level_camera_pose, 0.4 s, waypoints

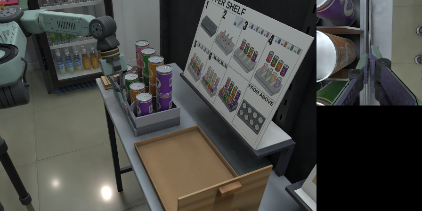R -136 566 830, 20 94 -26, -92 9 -37, 1. Base. Camera 655, -1 59 81, 100 1 0
R466642457520594474408509463001 B500500500

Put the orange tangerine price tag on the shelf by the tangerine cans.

R467644458520595475408510463000
